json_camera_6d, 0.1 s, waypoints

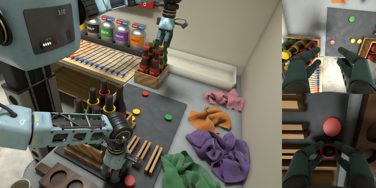R -87 270 607, -11 80 59, -41 50 -76, 21, tips 19 -19 130, 19 18 131, -19 19 131, -19 -20 131. L 108 -236 848, -11 80 59, -36 52 -78, 42, tips 19 29 131, 19 -29 132, -19 -29 131, -19 29 131. Base. Camera 608, 11 -80 -59
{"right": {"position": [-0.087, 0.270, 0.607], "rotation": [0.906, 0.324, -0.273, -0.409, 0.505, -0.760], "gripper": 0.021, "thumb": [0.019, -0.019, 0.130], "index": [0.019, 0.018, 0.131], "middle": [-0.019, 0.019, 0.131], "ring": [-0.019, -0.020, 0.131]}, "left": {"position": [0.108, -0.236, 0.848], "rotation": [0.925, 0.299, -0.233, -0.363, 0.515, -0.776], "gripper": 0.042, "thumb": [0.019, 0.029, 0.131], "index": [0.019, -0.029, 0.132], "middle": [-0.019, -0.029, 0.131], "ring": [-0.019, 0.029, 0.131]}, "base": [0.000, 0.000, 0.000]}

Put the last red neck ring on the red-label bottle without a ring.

{"right": {"position": [-0.086, 0.262, 0.601], "rotation": [0.904, 0.324, -0.279, -0.413, 0.497, -0.763], "gripper": 0.006, "thumb": [0.019, -0.010, 0.127], "index": [0.019, 0.002, 0.124], "middle": [-0.019, 0.004, 0.125], "ring": [-0.019, -0.005, 0.125]}, "left": {"position": [0.108, -0.236, 0.849], "rotation": [0.920, 0.306, -0.246, -0.377, 0.514, -0.770], "gripper": 0.041, "thumb": [0.019, 0.029, 0.131], "index": [0.019, -0.029, 0.132], "middle": [-0.019, -0.029, 0.131], "ring": [-0.019, 0.030, 0.131]}, "base": [0.000, 0.000, 0.000]}
